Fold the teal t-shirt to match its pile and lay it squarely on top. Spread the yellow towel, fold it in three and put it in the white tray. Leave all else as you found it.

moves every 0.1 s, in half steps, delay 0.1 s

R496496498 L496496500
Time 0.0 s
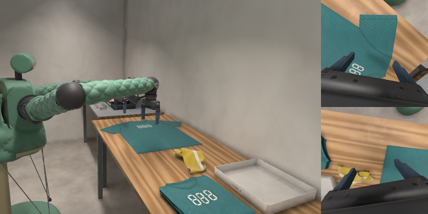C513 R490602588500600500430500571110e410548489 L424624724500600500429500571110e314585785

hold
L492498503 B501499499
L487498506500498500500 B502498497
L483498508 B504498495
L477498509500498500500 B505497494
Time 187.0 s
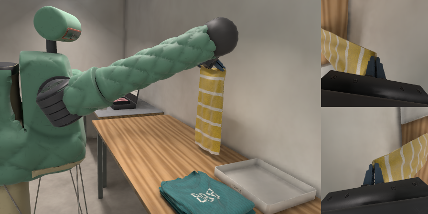C513 R589521586574558535448582476004e542486439 L566521636574558535552418525003e428546673

hold
R517496504500500498509 L515496504502500498509
R536500514 L534498514
R545504519 L545500519
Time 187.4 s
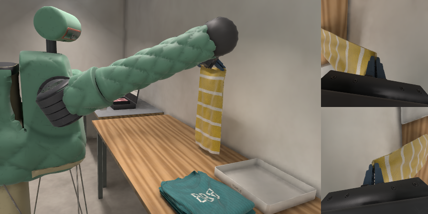C513 R589521586574557535448582476004e542487440 L566520636574557535552418525003e429545673

R545504519502498500490 L545498519500500498490
R540500517502498498500e508518535 L540496515
R538498514 L536494516
R538496515 L536494518502500498500
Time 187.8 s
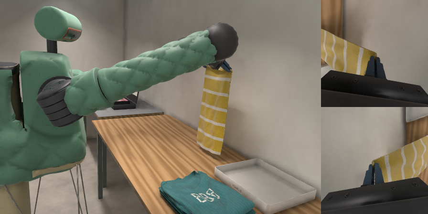C513 R601523591574557536449582475004e543489445 L577521641574557535551418525003e434546670

R540500515 L538496515
R542500517 L542496515
R542500515502500498500e507522543 L542498517502500498500
R540500515e505520544 L540498517
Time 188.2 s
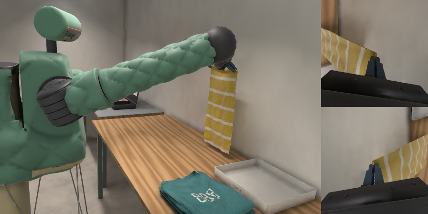C513 R608523595574557536449582475004e544492450 L584521645575556535551417524003e439545667

R536500514 L534496516
R521498508 L519494508
hold
hold
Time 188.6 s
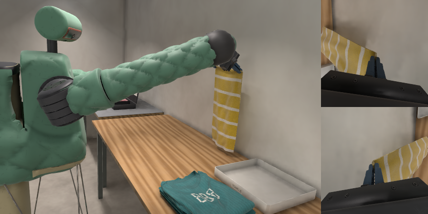C513 R617524599574556536449583475004e545494455 L593522650575556536550417524003e443544664

hold
L500496496
hold
R502498498 L502498498
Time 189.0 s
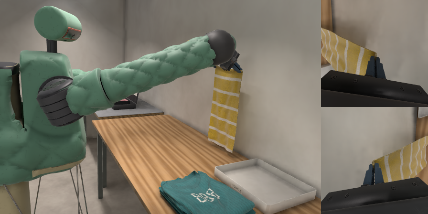C513 R617524599575556536450583476004e545494455 L593521649575556536550417524003e443545664

L502496498
hold
hold
hold
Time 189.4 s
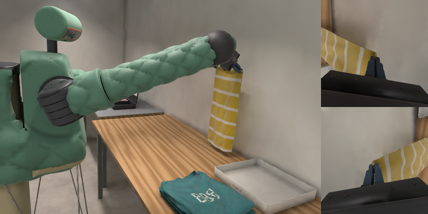C513 R618524599575556536449583476004e545494455 L594521650575556536550417524003e443544664

hold
R491508493500500500509 L489506493
R480520488500500500490 L480518488500500500500
R470530482 L470530484498500502500
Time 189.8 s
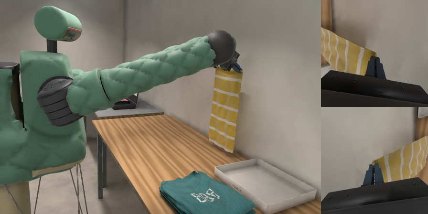C513 R617525599574556536449583476004e545494455 L593522649575556536550417524003e443545665

R461538477500502500500 L459538479498500504500
R452546474498502502500e507518493 L451546476498500504500e476528515
R446550472498500504500e507518491 L446546474
R444550471498500504500e508522487 L442548473498500504500
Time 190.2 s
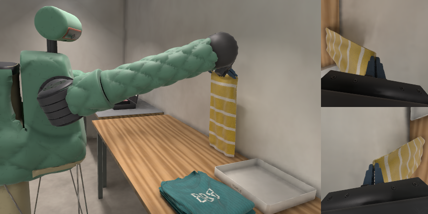C513 R609533595574557535449582476004e546496450 L585531645574557535552418525003e436550668

R444548471498500504500e511526489 L442548471497500504500
R444548471497500504500e509522489 L444546471497500504500
R442550469497500504500e509522491 L442548471499500506500
R442550471498500504500e507520493 L442546471498500504500
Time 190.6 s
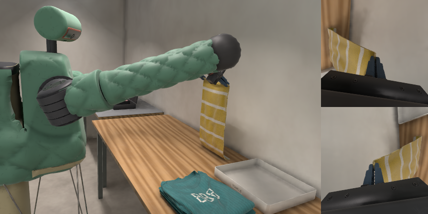C513 R598543590573559535447581475004e547498444 L574541640573559534554420526003e427556673

R444550471498500504500e507522495 L444548471498500504500
R444552471497500504500 L442552471497500506500
R446550470497500506500 L444550473
R446552472 L446552472498500504500
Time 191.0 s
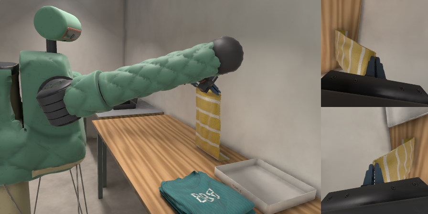C513 R584556583571562534444578473004e548500439 L560554634570563533557422527003e419561676

R446552472498500504500 L446554472497500506500
R446554472497500506500e508524501 L446552472497500506500
R446554472497500506500e506522503 L444554473497500506500
R448554472497502504500e509526505 L446552474
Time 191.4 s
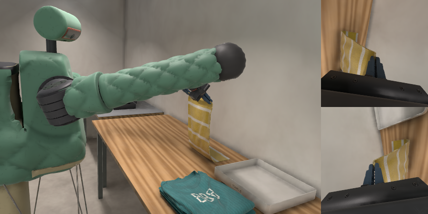C513 R572569578568565533441576472004e549505437 L548566628568566532559425528003e411566678

R448556472497502506500e509530505 L446556472499500506500
R448554474e509528505 L448554474499498506500
R448556472497500504500 L448554472497498506500
R448556472497500506500 L446554472497500506500
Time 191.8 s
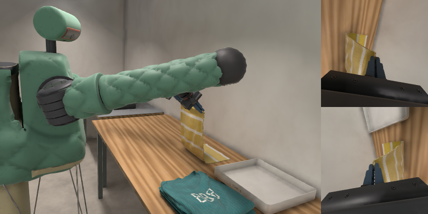C513 R561581572566568531439573471004e550509436 L537578623566568531562427529003e404571680

R450554472499500506500 L446556474
R448554472497500506500 L446556472498500504500
R446556472497500506500e507528509 L446554472497500506500
R446556472497500506500 L444554473497500506500
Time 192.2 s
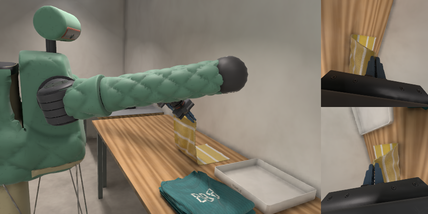C513 R550593567563571530436570470004e552515436 L525591617564571530564429530003e396576681

R450554474497500504500 L446552474499500506500e476516501
R448556472497500506500 L446556472499500506500
R448554472497500506500 L448554474497500506500
R448554472497500506500 L446556472497500506500
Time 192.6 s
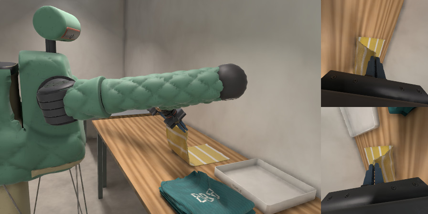C513 R539606562561574529433567468004e553521437 L513603612561574529567433531003e389579681

R446558472e506538517 L446556472497500506500
R448556474497500504500 L446554474497500506500
R448554474497500506500 L447554476499500506500
R448556474497500506500 L446556472499500506500
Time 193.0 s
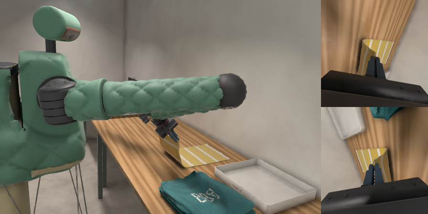C513 R528619556558577528431564467004e554529440 L502616606558577527570436533003e383584681

R450554474497500506500 L450556474497500506500
R450554474497500506500e502542518 L446558474497500508500
R450556474497500508500e502538516 L446556474497500508500
R450554474497500508500 L446554474497500508500
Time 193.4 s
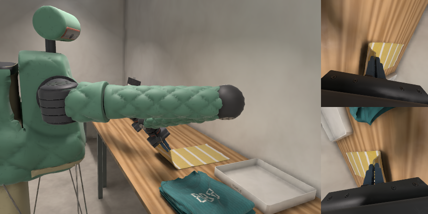C513 R517631551554580526428560465004e555539443 L491629601554580525573440534003e377589680

R450556474495502509500 L446558474497500508500
R453558476495500509500 L451560476497498508500e483520496
R459558477497500506500 L455562477497500508500
R467554480497500506500 L463558480497500506500
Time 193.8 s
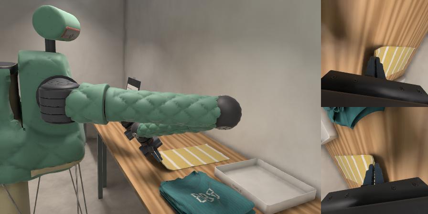C513 R506644546549584524424555464004e555549446 L480642596549584523576445536003e371593678

R472552483497500506500e495538513 L468554484497500504500
R478542489 L476544487498500504500
R485528492498500502500 L483532492
R493514493 L491514495
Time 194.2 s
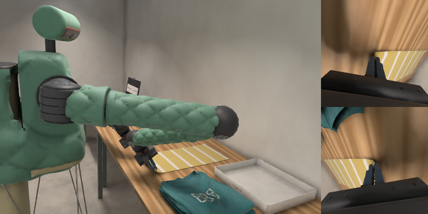C513 R501654543547586522423552463004e555558449 L473653593547586522577449537003e368597677

L498502496500500502500
L500498498
hold
hold
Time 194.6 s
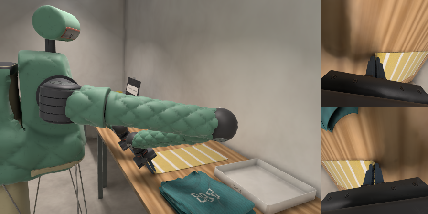C513 R499657543546586522422551463004e554559449 L472657592546586522578450537003e367598676

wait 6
R498498496500500500510 L498496498500500500510
R498496496500500500520 L496494497500500500521
R496494497 L494494497
R493494495500500500506 L493494495500500502523
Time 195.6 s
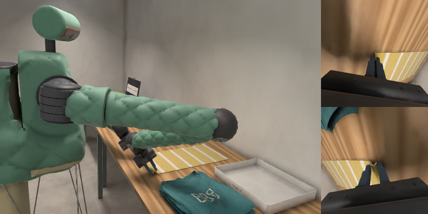C513 R499657542546586522422551463024e554559449 L472656592546586521578449537007e367598676

R487494494 L489494493
R485494490500500500504 L485494490500500500504
R481488490 L480488488
R480480488 L480482488
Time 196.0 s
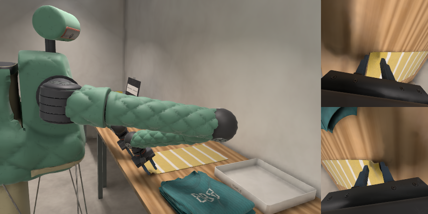C513 R497656541546586522422551463034e554560449 L470656591545587521578450537034e366598676

R485466492e502478504 L487476494
R493456495 L496482497
R498468496
R498488498500500500503 L500498498500500500503
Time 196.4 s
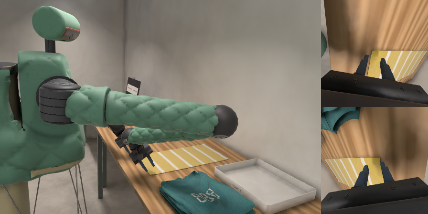C513 R494650540546586522422551463034e555556450 L467652590545587521578450537034e366597677

L500498498
hold
hold
hold
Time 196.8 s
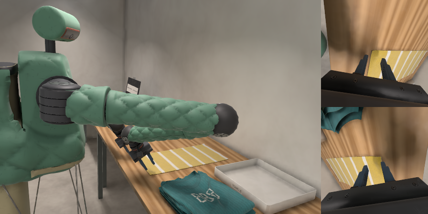C513 R494649540546586522422551463037e555555450 L467652590545587521578450537037e366597677

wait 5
R508490501498500504500 L508486503500500502500
R519482508499500506500 L523476507499500506500
R530476514497502508500 L540464513497500508500
R539472521495500513500 L551458520495500511500e543474509
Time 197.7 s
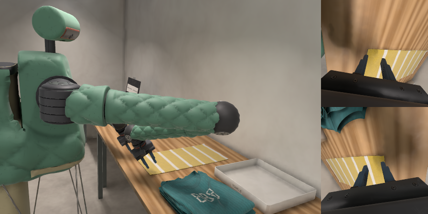C513 R497646541543588521421548462037e555553448 L471649591543588520580453537037e368596677

R550468526494500515500 L562454527494498513500
R558468529494500515500e501458478 L568458528494498515500
R566474532494500515500 L572468531494500515500
R569480534495500513500 L573478533494500513500
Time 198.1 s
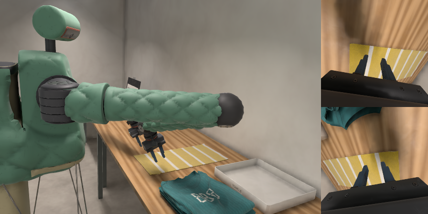C513 R507641547535592516417538460037e555544443 L483641597535592517583461540037e378591679

R573482535495500511500 L579480535495500511500
R577480537495500511500e498482504 L581480536495500511500
R579484537495500511500e499484508 L581482536495500511500
R581486538495498511500e499494512 L579486537495498511500
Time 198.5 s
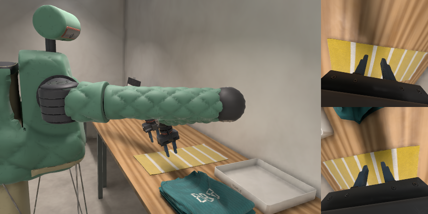C513 R525637557525596512413528459037e555539441 L502637606525596512587473542037e389589678

R585484540495498511500e500500518 L581486536495498511500
R583486538495500511500e501506522 L581486536495500509500
R583492538495500511500e500510532 L581490536495500511500
R583494538495500511500e500514534 L579492537495500511500
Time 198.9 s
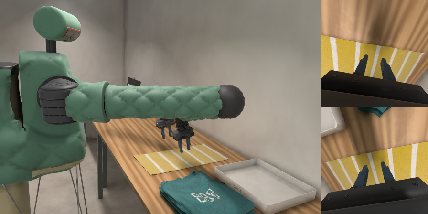C513 R542635565517598508412519457037e555537443 L518635614517598509588481543037e402588676

R583490540495500511500e499516544 L581492536495500511500
R579496539497500510500e499526544 L579496537495498509500
R583500540497500508500e497530555 L583498538497498508500
R585504538495500509500e496534563 L585500540497500508500e582498464
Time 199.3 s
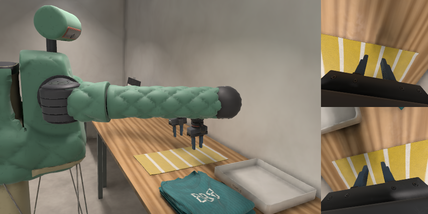C513 R563635575507600504410508457037e555539451 L538634624508600504589491544037e416586671

R585508540495500509500e492540569 L585508540497500508500e584494460
R590508543497500508500 L590506543497500508500
R586520542497500508500 L585520540497500508500
R585520540497500506500e479548595 L585518540497500506500
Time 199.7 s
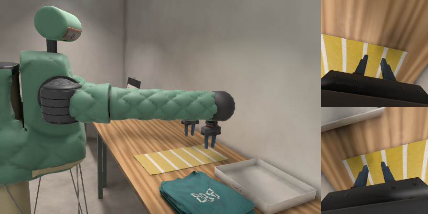C513 R582637585500600500410500456037e554545463 L558637633500600500590500544037e432585664

R581524538497500506500e473550606 L581524538497500508500
R575526537497500506500e466558615 L575528535497500508500
R564532530495500507500e456566620 L566530530499500506500
R558534527495500507500e443568628 L560532527499500506500
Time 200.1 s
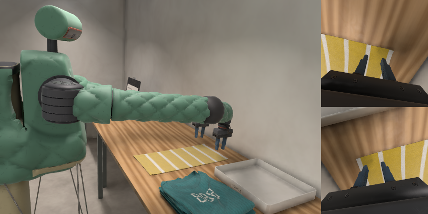C513 R598642593494600498410493456037e549553481 L573642641494600497590507544037e449583653

R543544519497500504500e439570626 L545542521499500506500
R528552511498500502500 L530552514
R517550504 L519550510
R508540501 L511540505502500500500
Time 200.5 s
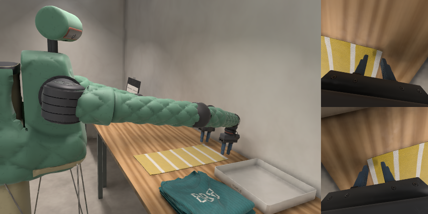C513 R609654599488599495411487457037e541564501 L585654647489599494589512544037e463583640

R500520496500500498500 L502522500
hold
hold
hold
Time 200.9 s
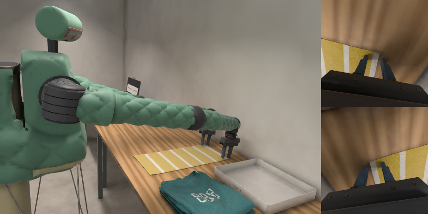C513 R610659599488599495411487456037e537569506 L586658648489599495589512544037e466585636

hold
R493498493 L500500498
R493500493 L498502498
R493502493 L498502496
